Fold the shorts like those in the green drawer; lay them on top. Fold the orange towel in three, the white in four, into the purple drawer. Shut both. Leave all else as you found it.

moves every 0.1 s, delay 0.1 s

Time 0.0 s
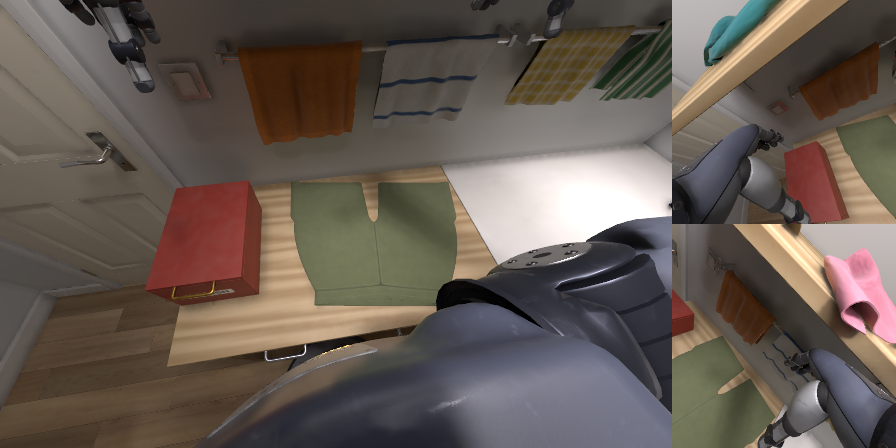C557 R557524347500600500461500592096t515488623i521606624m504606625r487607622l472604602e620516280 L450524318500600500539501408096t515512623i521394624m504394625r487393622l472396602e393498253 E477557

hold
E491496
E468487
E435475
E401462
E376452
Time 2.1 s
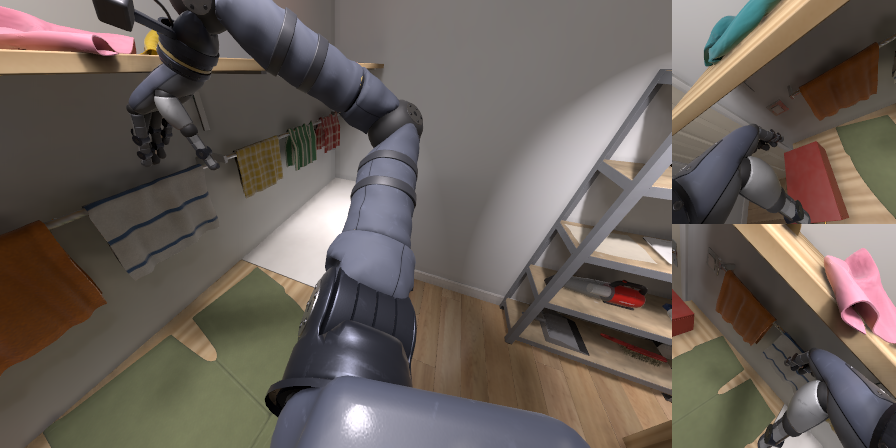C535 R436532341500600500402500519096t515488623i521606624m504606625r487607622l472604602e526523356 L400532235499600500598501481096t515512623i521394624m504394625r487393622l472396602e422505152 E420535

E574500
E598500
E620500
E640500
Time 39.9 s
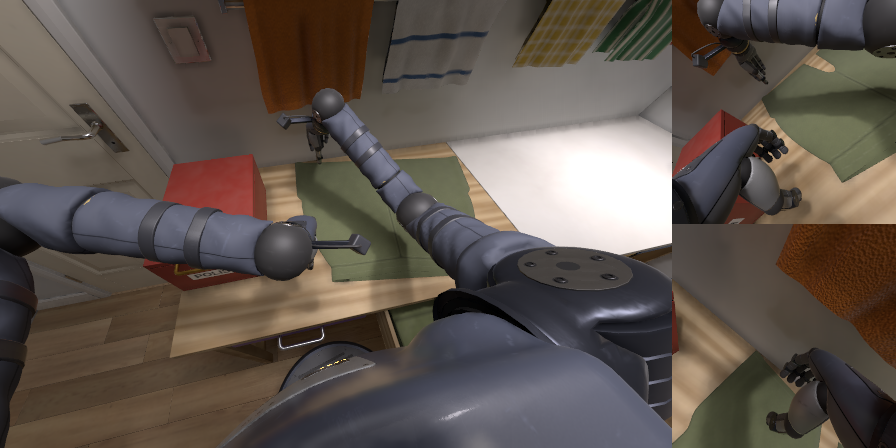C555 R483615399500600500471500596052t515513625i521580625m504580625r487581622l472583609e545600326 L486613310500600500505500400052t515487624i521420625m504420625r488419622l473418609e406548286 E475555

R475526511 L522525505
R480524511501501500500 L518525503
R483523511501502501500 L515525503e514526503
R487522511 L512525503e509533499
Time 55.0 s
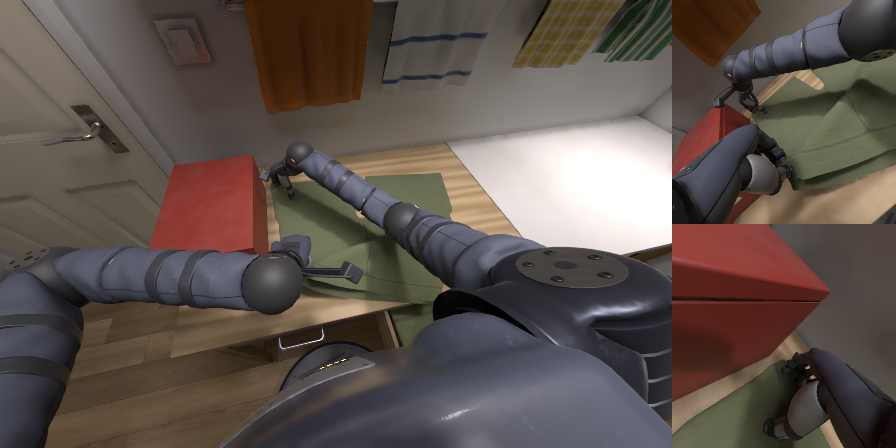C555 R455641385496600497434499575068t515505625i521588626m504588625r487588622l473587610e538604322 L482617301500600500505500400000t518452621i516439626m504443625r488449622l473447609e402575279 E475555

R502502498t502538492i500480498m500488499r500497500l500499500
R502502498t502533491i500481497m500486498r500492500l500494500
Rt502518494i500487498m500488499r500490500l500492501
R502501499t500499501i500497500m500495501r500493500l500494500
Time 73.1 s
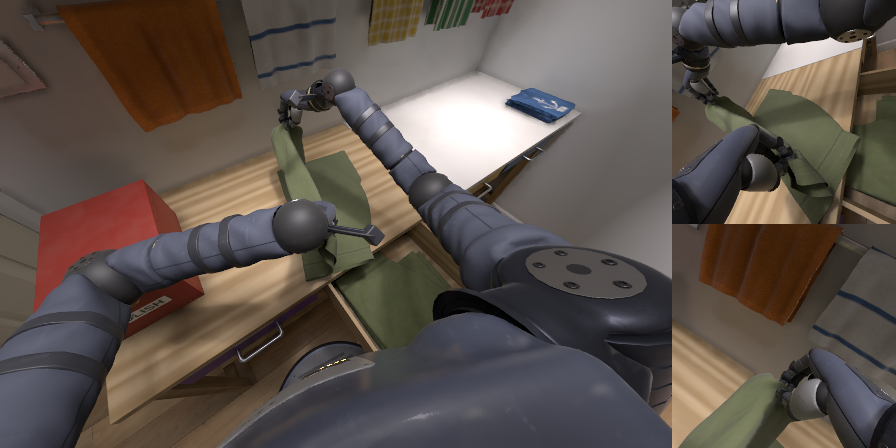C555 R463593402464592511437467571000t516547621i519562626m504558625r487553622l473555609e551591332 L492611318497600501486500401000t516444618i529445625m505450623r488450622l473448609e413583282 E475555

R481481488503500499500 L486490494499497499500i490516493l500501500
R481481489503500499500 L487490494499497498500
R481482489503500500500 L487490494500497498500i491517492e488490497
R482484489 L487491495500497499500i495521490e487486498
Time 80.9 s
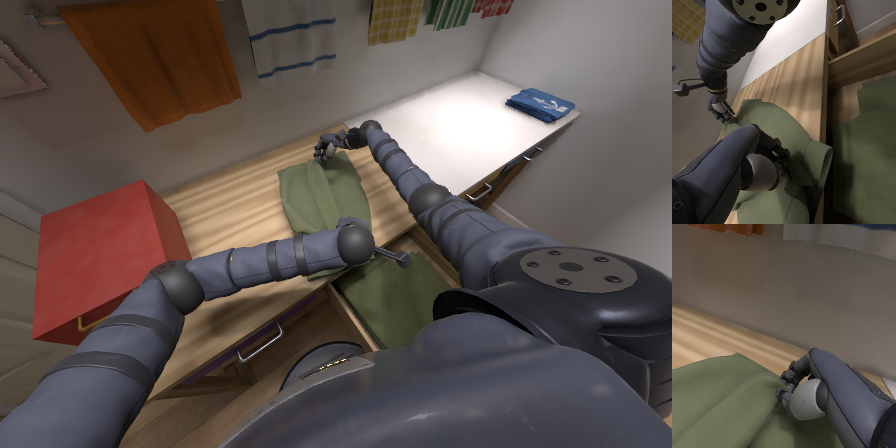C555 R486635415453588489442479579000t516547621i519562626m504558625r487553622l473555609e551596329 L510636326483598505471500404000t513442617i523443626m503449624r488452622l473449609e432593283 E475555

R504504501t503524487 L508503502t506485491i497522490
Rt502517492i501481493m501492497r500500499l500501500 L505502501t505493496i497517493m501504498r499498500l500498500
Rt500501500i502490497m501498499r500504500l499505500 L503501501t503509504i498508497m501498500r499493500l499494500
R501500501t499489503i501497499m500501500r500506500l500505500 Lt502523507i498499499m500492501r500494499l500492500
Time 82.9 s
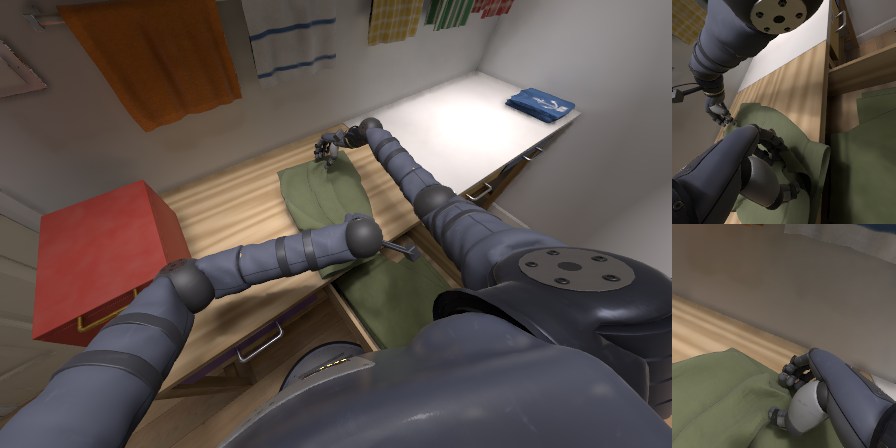C555 R488634414461592492443482580041t515519624i521575626m504575625r488576622l473577610e555596328 L514633328486599504472500404044t515477625i521417625m504420625r487426622l472424609e435593283 E475555

R500489495502504491500t500497500i500503500m500502500r500502500l500502500 L497488501500498497500t500507500i500505501m500501501r500496500l500495500
R500489494502504491500t500492500i500508500m500508500r500508500l500504500 L496489501499498498500i500504500
R500489494502504492500t500497500i500503500m500502500r500502500 L496489501499498498500t500504499i499501499m501496500r500496500l500497500e495495502
R500489494502504492500t500491500i500508500m500509500r500509500l500507499 L496488501499498497500t500502500m501496500e494491504
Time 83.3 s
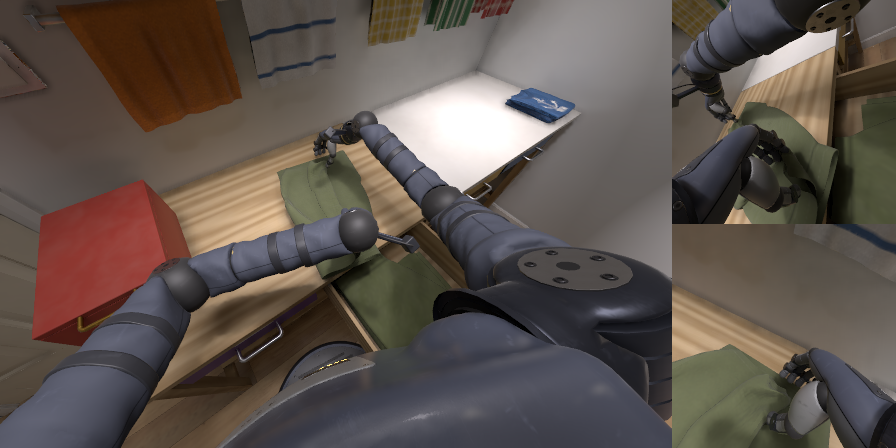C555 R488629412472596498446486583053t515513624i521581626m504581625r488581622l473583610e559596328 L513629328490599503475500403046t515483625i522421626m503424625r487423622l472420609e433592283 E475555

R499490494502504492500t500497500i500503500m500503500r500503500l500504500 L495489500499498497500t500502500m501495500l500498500e492489504
R498493494502503492500t500492500i500508500m500508500r500508500l500507498 L489490497500497498500i498501500m501495500e486487504
R498496493502502493500t500496500i500503500m500503500r500503500l500503499 L483490493500496498500t500502500i498501500m501494500r500498500l501498500e481486503
R498498492501502494500t500493500i500506500m500507500r500506500l500506498 L479490491500495499500i498501500e479489500
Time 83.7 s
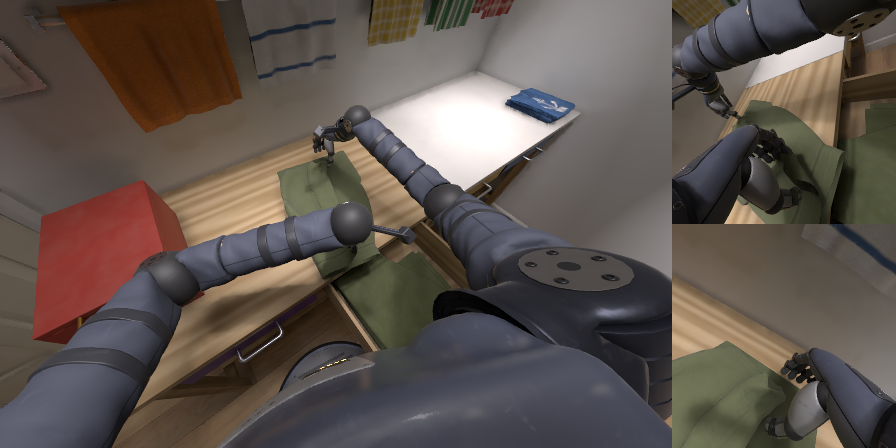C555 R489626410484599502450490586066t515506625i521588626m504588625r488588622l473590609e560595328 L510624328493600502478500402051t515486625i522420625m503421625r487420622l472418609e429588285 E475555

R499499492501502495500m500504500 L478490491500495499500t500502500i498501500m502495500l500498500e479489499
R499500491501502494500t501494500i500506500m500506500r500506500l499507497 L479490491499495498500i498501500l500499500e478492497
R499500491501502494500i500505500m500504500r500505500l499505498 L478490491499495498500t500502500i498500500m502495500r500498500l500499500
R498498492501502494500t500495500i500505500m500505500r500505500l499506497 L478490491500495499500l500499500
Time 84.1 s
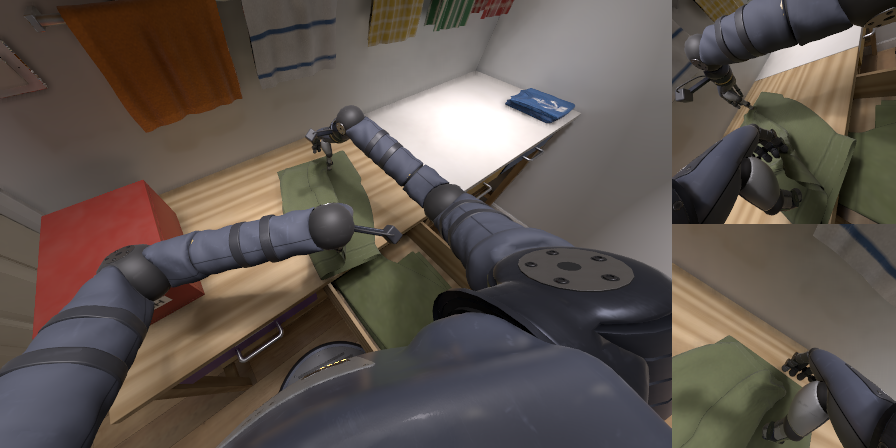C555 R488625406492600504452493587080t515499625i521594626m504594625r487595622l473594607e560595328 L501620324496600501486500401055t515488625i522417626m504418625r487418621l472416609e420584285 E475555

R498498492500501494500t500496500i500504500m500505500r500505499l499506497 L479490490500495499500t500502500i497501500l500498500
R498499492500501495500t500496500i500504500m500505500r500504499l499505497 L479490491499495499500
R498499492501502495500t500496499i500504499m500504500r500505500l499506497 L479490491499495499500t500502500m502496501r500499500
R498499492501502494500t500496499i500503499m500504500r500504500 L479490491500495499500
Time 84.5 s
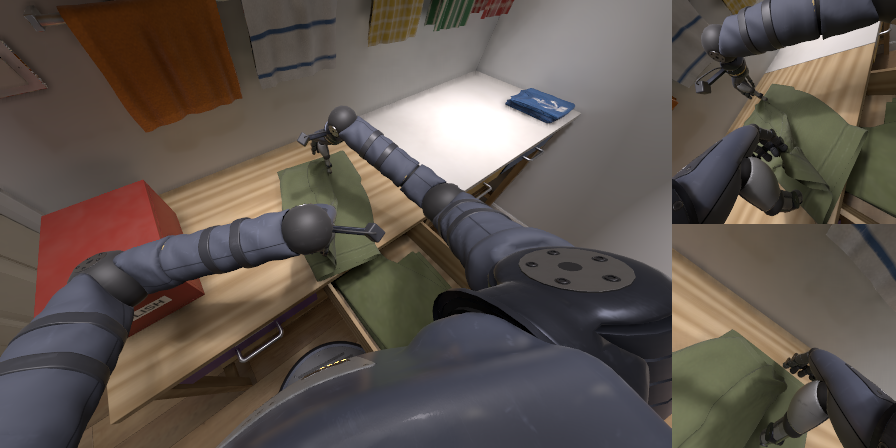C555 R488625403501600505453496588093t515493624i521601626m504601625r487601621l473597606e559595328 L492616320498600500493500400059t515489625i521415626m503415625r487417621l472414609e413584282 E475555

R498498493501502494500 L480491491500495499500t500501500m503497500
R499499496 L487495494i497503499
L496498498
R501500500 Lm503499500
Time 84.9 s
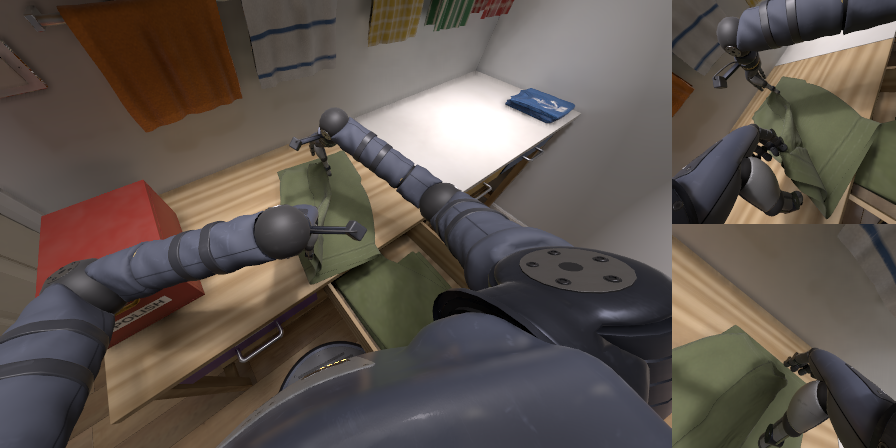C555 R488625400508599506455498589096t515489623i521604625m504604625r487605621l472602603e558595329 L485612317500600500500500400062t515491625i521415626m504414625r487416621l472414609e407584279 E475555

L501500501500500500500i497504500
L500500500
hold
Lm503499500
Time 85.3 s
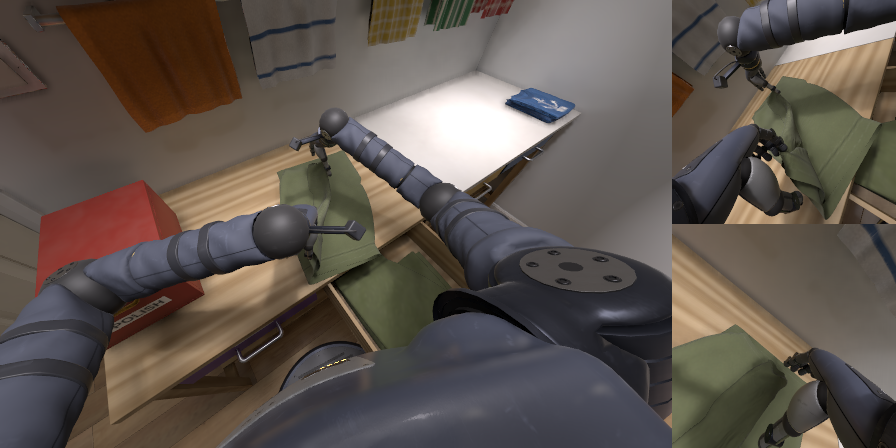C555 R488625400508599506455498589096t515489623i521604625m504604625r487605621l472603603e557595328 L484612317500600500499500400061t515491625i521415625m504415625r487416621l472414609e406584278 E475555

Li497504500
R500501500500501500500 L502500500
R496505500500505499500 L507505501500502501500m503499500e504497504
R492510500500510498500e487500501 L513510502500503501500
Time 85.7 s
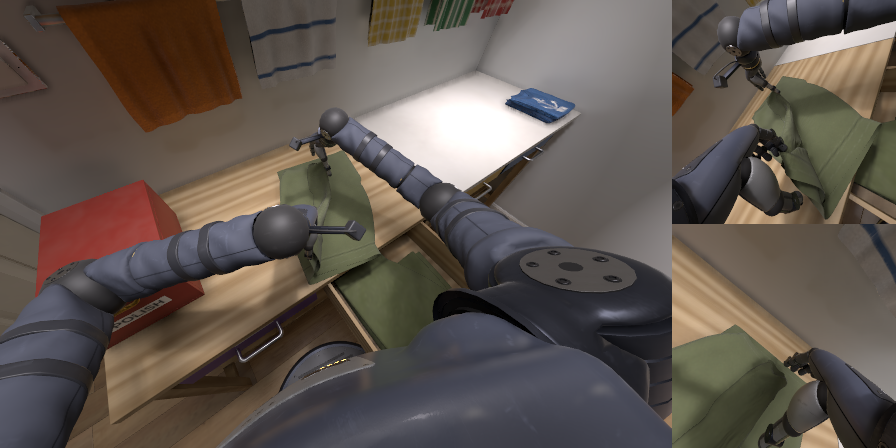C555 R488625400508599506456498590096t515489623i521604625m504604625r487605621l472603603e557595328 L485612317500600500499500400061t515491625i521415625m504415625r487416621l472414609e407584278 E475555

R491511500499513498500 L515512502500504501500m503499500
R491511501499514499500 L516513502500504502500i497504500
R491512500500514499500 L517513502501504502500
R491512500500513499500 L517513502500504502500
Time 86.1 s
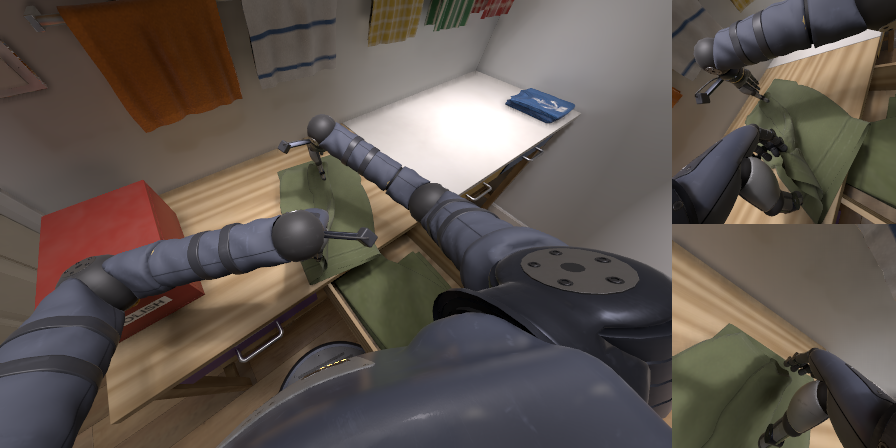C555 R485629401511599503472500596096t515489623i521604625m504604625r487605621l472603603e551596329 L491617318497600500494500400060t515491625i521416625m504416625r487416621l472414609e411584281 E475555

R492511501500513498500 L516513502500504501500
R492511501500513498500 L516513502500504501500
R494510500500508499500 L515513501501505502500
R498509500 L515513501501505502500
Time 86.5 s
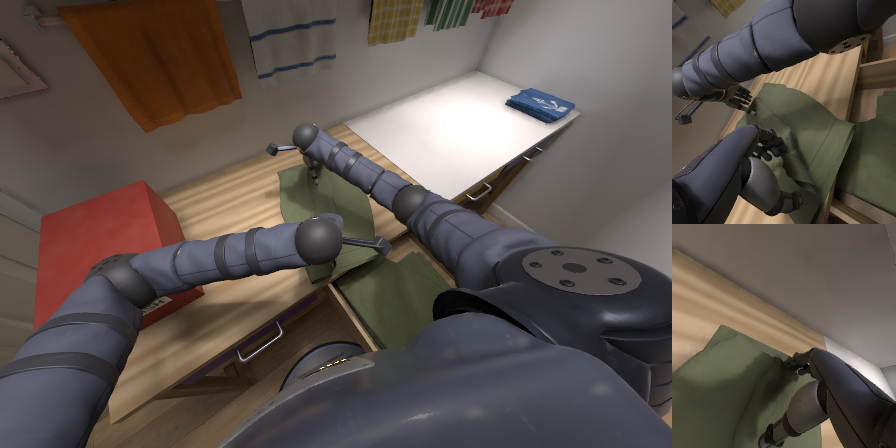C555 R481634401514599501491501600096t515489623i521604625m504604625r487605621l472603603e541596328 L498623319495600500488499401060t515491625i521416626m504416625r487416621l472414609e417586282 E475555

R501508500 L515513500501505502500
R501508500500500500500 L515514500500504502500
R500508499 L515513500500505502500e513509500
R499507499 L513512500501505502500e513514496
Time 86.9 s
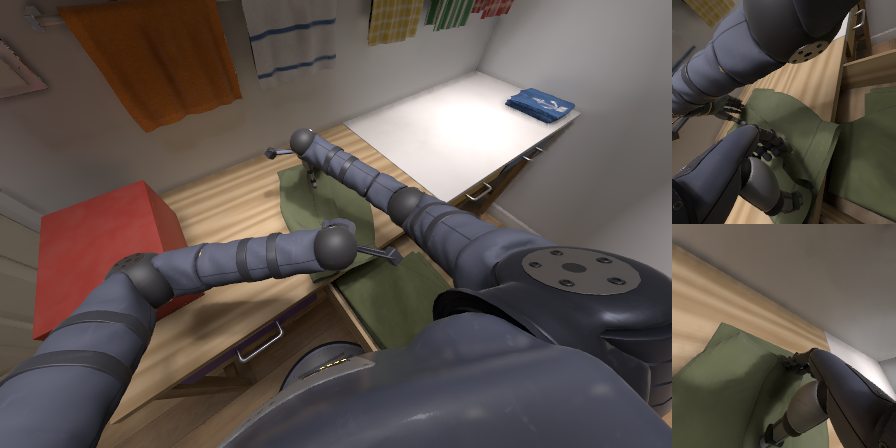C555 R481638401514599500494501600096t515489623i521604625m504604625r487605621l472603603e540597327 L504629319492600501481500402060t515491625i521416626m504416625r487416621l472414609e423588283 E475555

R500505500 L508507500e508511496
Le503505498
L500500500500500500500
Lm503497500
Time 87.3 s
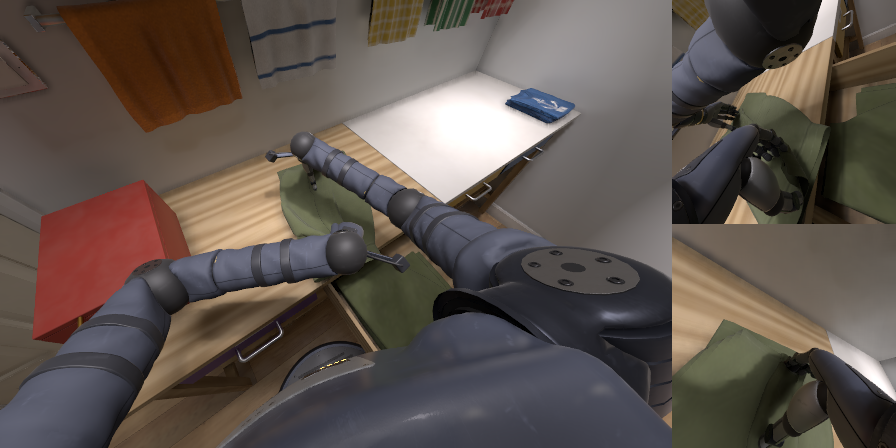C555 R481640401514599500494501600096t515489623i521604625m504604625r487605621l472603603e540598327 L507632319490599502477500403060t515491625i521416626m504416625r487416621l472414609e426592282 E475555

Ri499500500
Li497503499
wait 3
Ri500499500
Li497503500
hold
R500501500i501498501 Lm503496500
R500502499501500500500i501496501
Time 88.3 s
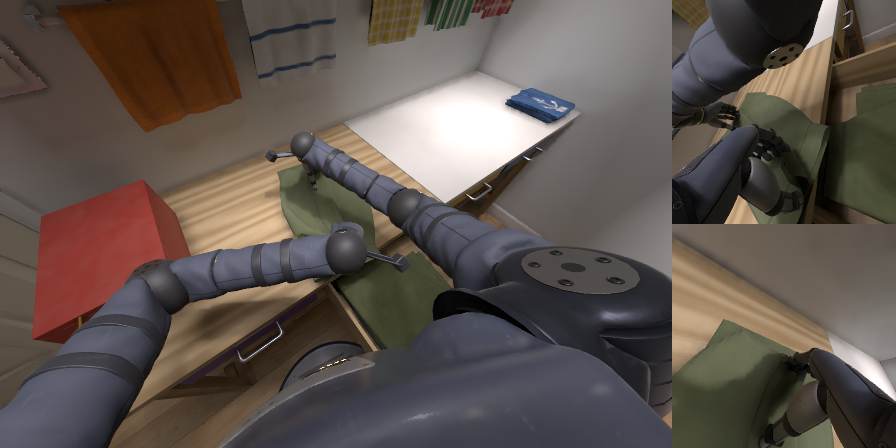C555 R481640401514599500494501600096t515489623i521604624m504604625r487605621l472603603e540598327 L507632319490599502477500403060t515491625i521416625m504416625r487416621l472414609e426592282 E475555

R502502500i500495501 L501500500
R506501502i500495501 L502501500
R509501504500499500500i500496501 L503501501
R511501504t500501500i500496501 L503501501
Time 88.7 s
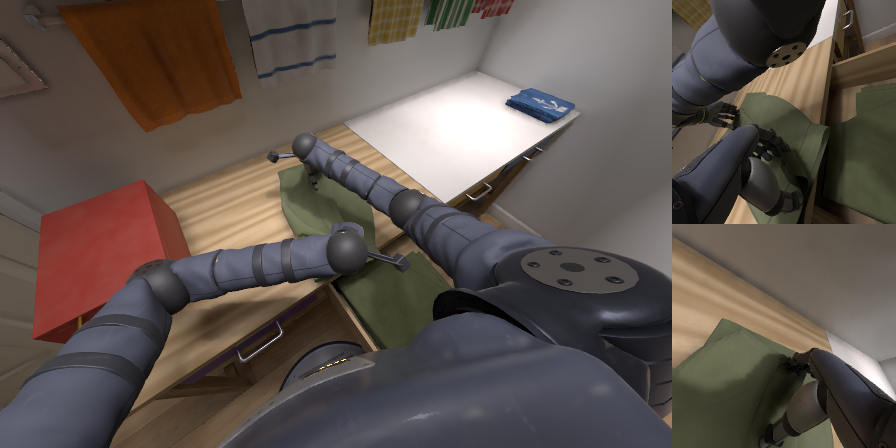C555 R482640402514599501493499600096t515489623i521599626m504604625r487605621l472603603e541598327 L508632319490599502477500403061t515491625i521415625m504416625r487416621l472414609e427592282 E475555

R511501504i499496501 L503501501i497504501
R511501504500500500500i499496501 L503501501
R510501504500499500500i499496501 L503501501
R510501505i499496501 L503501501m503498500
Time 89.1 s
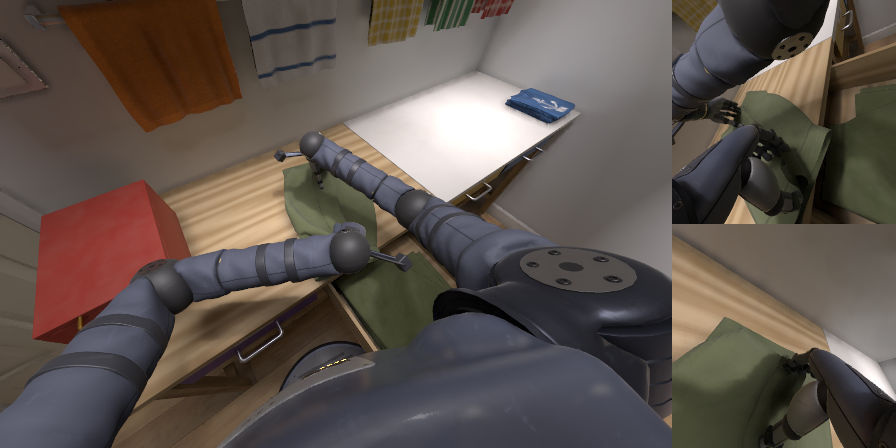C555 R486640403514599502492499600096t515489623i521596626m504604625r487605621l472603603e544598327 L509633320490599502477500403061t515491625i521415626m504415625r487416621l472414609e428592283 E475555

R511501505 L503501501
R511501504500499500500 L503501501i497504499
R511501504i500499500 L503501501
R511501505 L503500501i497504499
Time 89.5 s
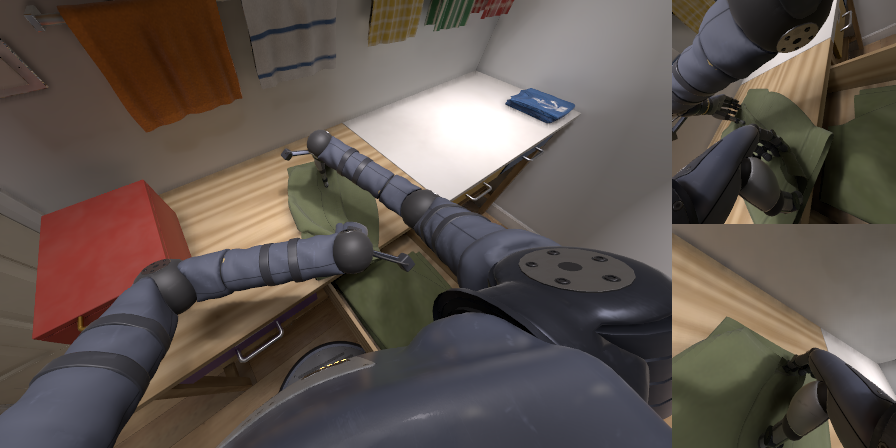C555 R491640405514599503491499600095t515489623i520594627m504604625r487605621l472603603e548598327 L510633320490599502477500403060t515491625i521416626m504416625r487416621l472414609e429592283 E475555

R509501504i500501500 L503500501
Rt499501500
hold
hold
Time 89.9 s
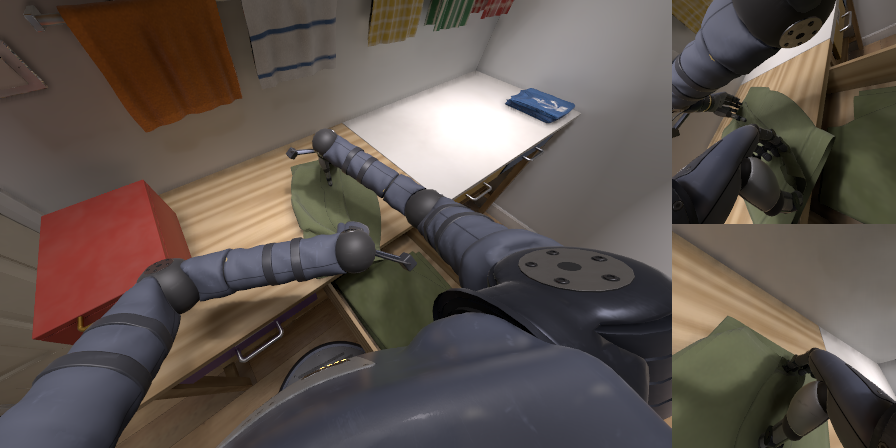C555 R493640406513599503490499600095t515490623i521594627m504605625r487605621l472603603e550598327 L511633320490599502477500403060t515491625i521416625m504416625r487416621l472414609e430592283 E475555

R500495500t500501500i500501500 L504500500
R500488500t500503500i500502499 L508501500
R500483501t500502501i500502499 L510501500
R500482500t500499501i500507499 L510501500m503497500
R500482500t500498500i500508498e503491506 L510500499
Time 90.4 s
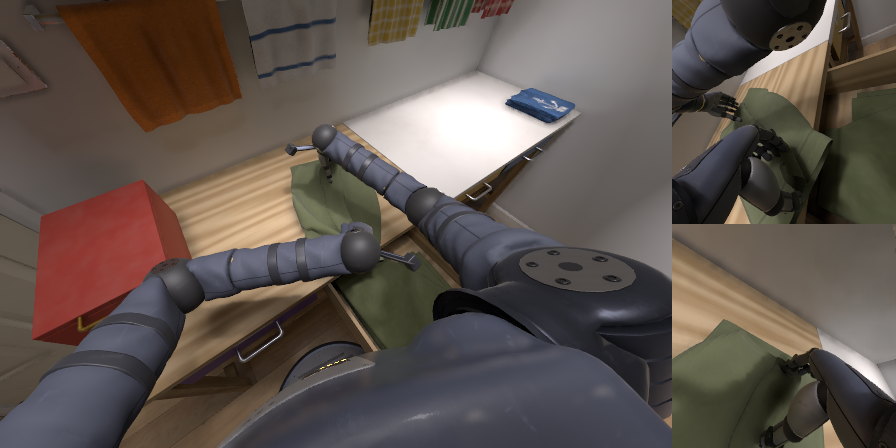C555 R494637406514599502491499600093t515492623i521595627m504605625r487605621l472603603e550597328 L513633320490599502477500403060t515491625i521416625m504416625r487416621l472414609e433593283 E475555

R501482500500499500500t500504501i500501500m500496500r500495500l500497502 L510501499e510505498
R506481499501494503500t500505501i500497500l500496502 L510501499e510506498
R512480498503488505500t500509501i500494500m500492500r500491500l501493503 L509502499500501500500
R517480498504486506500t500508500m500490500r500495500l501494503 L508502499
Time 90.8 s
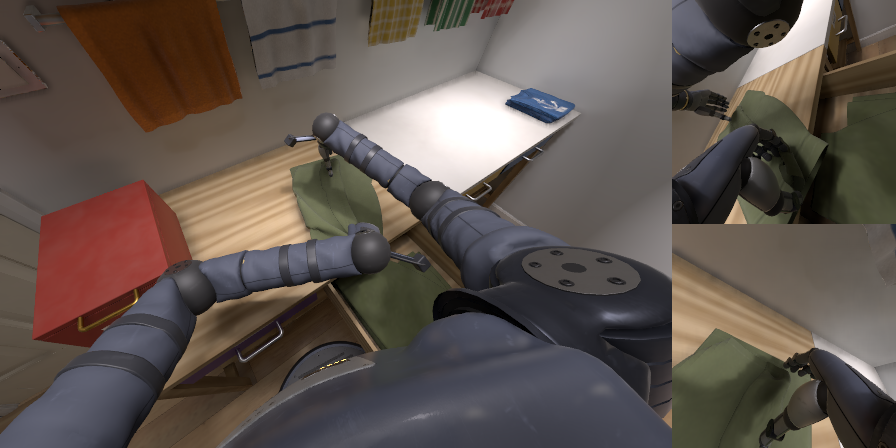C555 R494630406513599503489499599095t515492624i521601625m504603625r487602621l472601604e554595329 L518634320490599502477500403060t515491625i521416625m504416625r487416621l472414609e437594283 E475555

R516480498503485506500t500508500i500493500m500492500r500491500l500494503 L509502499500502500500
R515479498503485507500i500489500m500489500r500495500l500492503 L509502499m503496500
R515480499504486507500t500504498i500491500r500491500l500490502 L508502499e508506496
R516480499504486506500t500508499i500489500m500488500r500488500l500493501 L509502499500501500500e508507496
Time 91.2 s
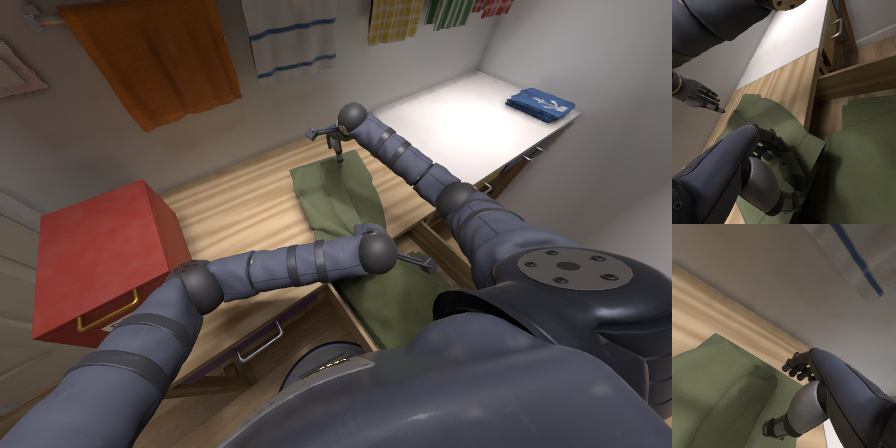C555 R500620405502599510466491594073t515503625i521591625m504591625r487592621l472592608e568594327 L521635320490599502475500403060t515491625i521416625m504416625r487416621l472414609e440594283 E475555

R515481498503486506500t500510500i500495500m500495500l500495500 L509502498500502500500
R509487499502491504500t500504500i500495500m500495500r500495500l500497500 L505501499
Rt500504500i500497500m500498500r500498500
Ri500498500
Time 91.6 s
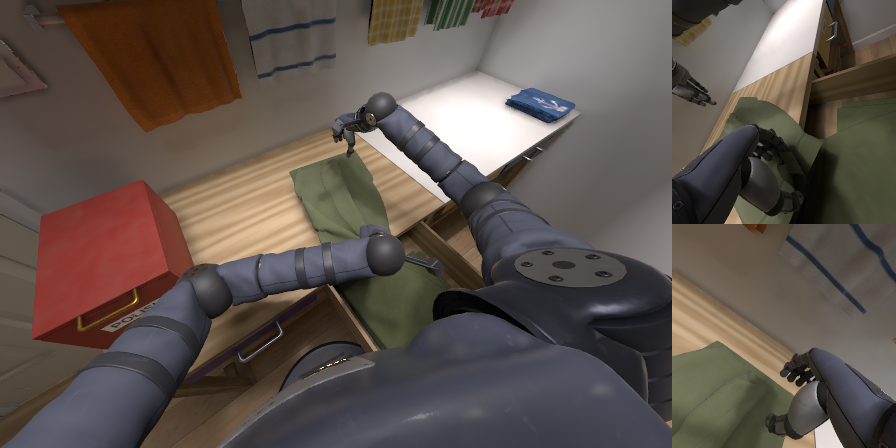C555 R506612405491598515451483586055t515512625i521582625m504582626r488581621l473583609e578591325 L524635319489599503474500404061t515491625i521415625m504416625r487416621l472414609e443596282 E475555

R500501500t501511499i500494499m500496499
Rt500502500i500498500m500499500
Ri500501500
Li498505500
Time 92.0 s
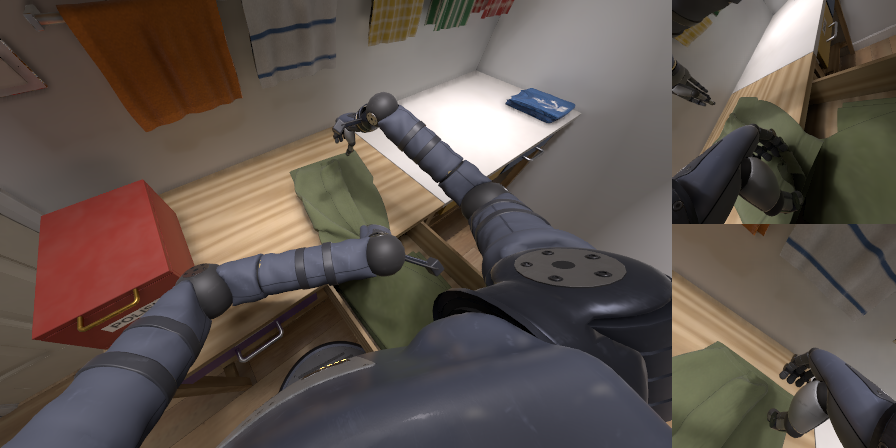C555 R506612405491599515451483585044t515518624i521576625m504578625r488580621l473582609e578591325 L525635319490599503474500404061t515491625i521415625m504416625r487416621l472414609e443596282 E475555

R500500500t500498500
hold
Lm503497501
hold
Li497505500
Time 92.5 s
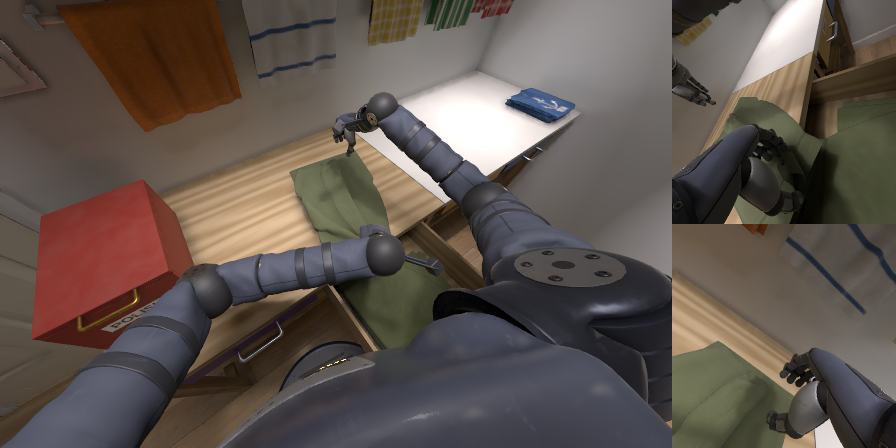C555 R506612405491599515451483586050t515515624i521579625m504579625r488580621l473582609e578591325 L524635320490599503474500404061t515491625i521415625m504415625r487416621l472414609e443596282 E475555

Lt505498500i500497500m500499500
Lt531481499i501484498m500489501r500495500l500499500
Lt551457486i503463489m500466499r499479499l497493498
Lt550436468i504452478m501447488r497461492l493479490
Lt520428455i503461477m501446478r496454484l490472483
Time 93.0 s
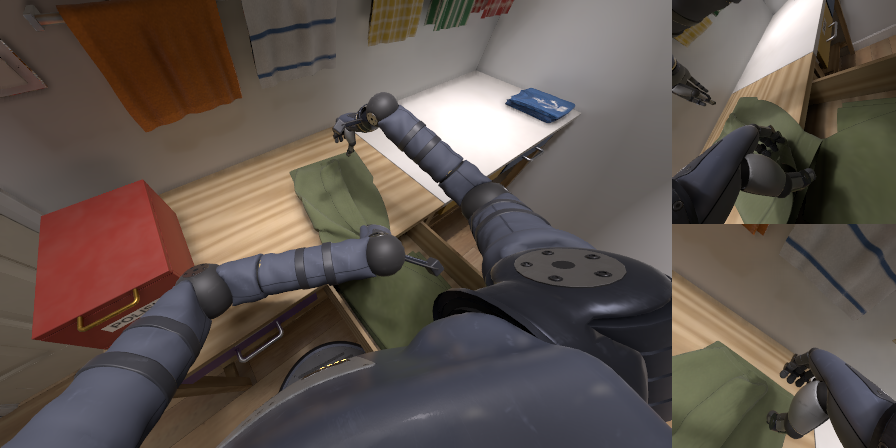C555 R506612405491599515451483586050t515515624i521579625m504579625r488580621l473582609e578591325 L524635319490599503474500404059t544475624i523400623m503403627r487409622l472412609e443596282 E475555

Lt492442460i502476482m501465478r497465482l491474481
Lt484467477i501489490
Lt490488492i501497497m500497496
Lt497504507i501507507m500525517r500508506l499500500
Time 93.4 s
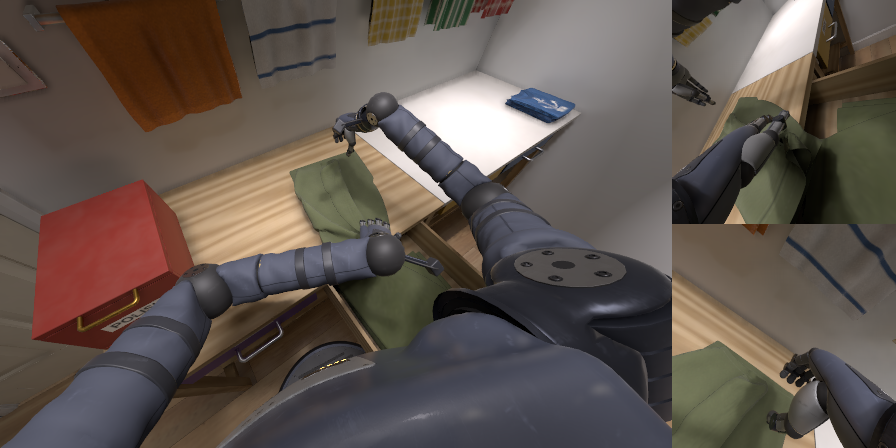C555 R506612405491599515451483586050t515515624i521579625m504579626r488580621l473582609e578591325 L524635319490599503474500404031t561399575i526358599m504349604r483361604l461381589e443596282 E475555

Lt492512514i502515514m501580518r503550518l502519513
Lt483518517i502526519m501607479r506594494l511564511
Lt475518512i502521514m501582443r507589454l516581478
Lt482512506r503551439l513560454
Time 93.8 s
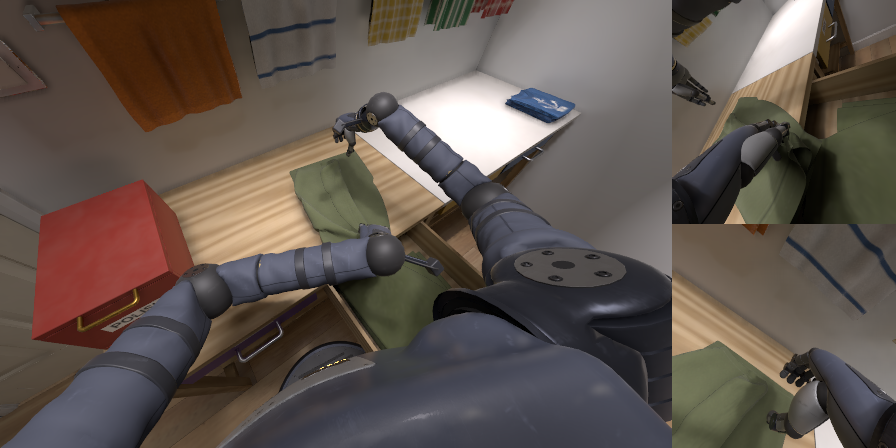C555 R506612405491599515451483586050t515515624i521579625m504579626r488580621l473582609e578591325 L524635319490599502474500404000t547412591i529378615m505445609r488434615l468422605e443596282 E475555

Lt490504500i500509504r501511458l508522455
Lt497503501m500499493
Lt499502501m500500497r500500496l501499494
hold
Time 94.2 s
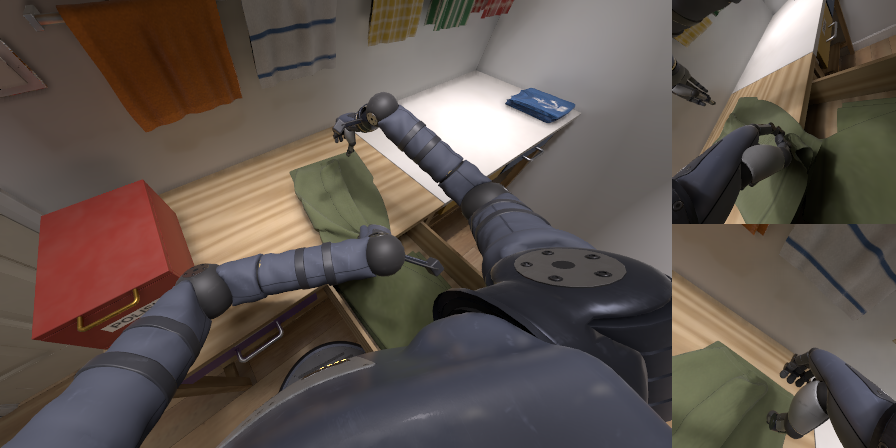C555 R506612405491599515451483586050t515515624i521579625m504579625r488580621l473582609e578591325 L524635319490599503474500404000t533420594i529390621m505460565r490462560l478463555e443596282 E475555

Lt500502500
hold
hold
L500499500
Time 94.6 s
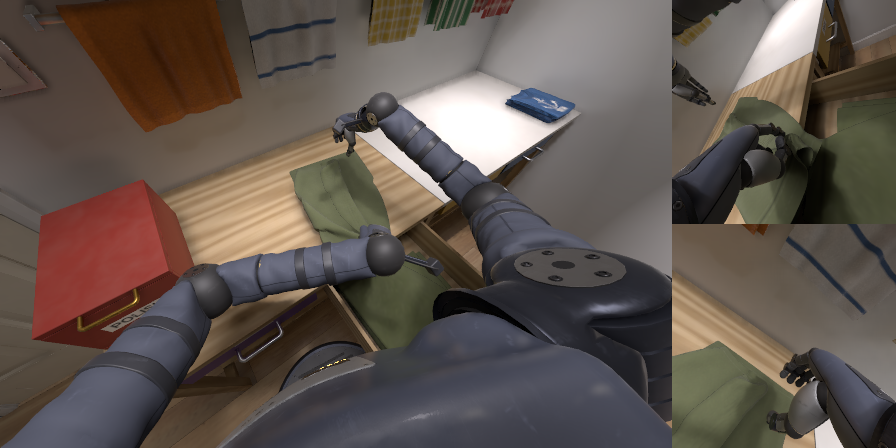C555 R506612405491599515451483586050t515515624i521579625m504579625r488580621l473582609e578591325 L524635319490599503474500404000t533422594i529390621m505460564r490463559l478463555e443596282 E475555

L499493500
L499486500
L498483500
L498482500
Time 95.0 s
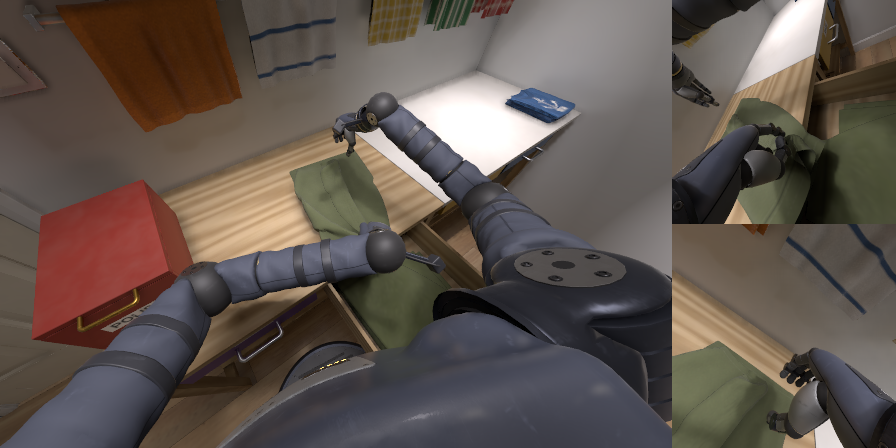C555 R506612405491599515451483586050t515515624i521579625m504579625r488580621l473582609e578591325 L524632320490599503474500404000t533422594i529390621m505460564r490463559l478463555e443595283 E475555

L495482500
L492483500501499499500
L486484499501498498500e486495502
L480484498501498497500e478489504
